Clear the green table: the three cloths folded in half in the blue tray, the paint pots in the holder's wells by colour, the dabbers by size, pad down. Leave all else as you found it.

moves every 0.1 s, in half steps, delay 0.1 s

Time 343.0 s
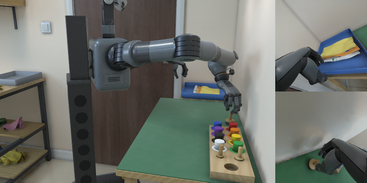C515 R610596529500600500535500406028t516524624i526569625m506569625r487540567e549521485 L575584671517598504404517477037t517480624i526427625m506427625r485427621e463571695

R500514500
R498512499
R498508499
R500506500
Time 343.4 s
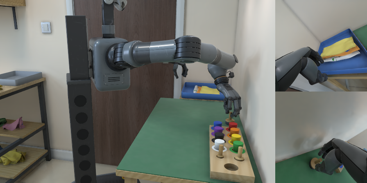C515 R610600529500600500535500406028t516525624i526569625m506569625r487540567e550522486 L575584671517598504404517477037t517480624i526427625m506427625r485427621e463571695

hold
Rt501503499i500497499m500499499
Rt501507499i500495499m500497499r500500499
Rt500505500i499494500m500495500r500499500
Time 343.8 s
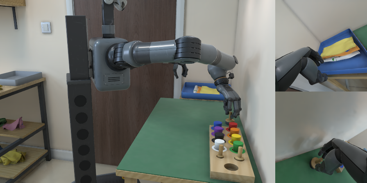C515 R610600529500600500535500406027t517525624i525569625m506569624r487540567e550523486 L575584671517598504404517477037t517480624i526427625m506427625r485427621e463571695

Rt500503500
Rt500503500i500495500m500496500r500500501
Rt500504500i499494500m500495500
Ri499494499
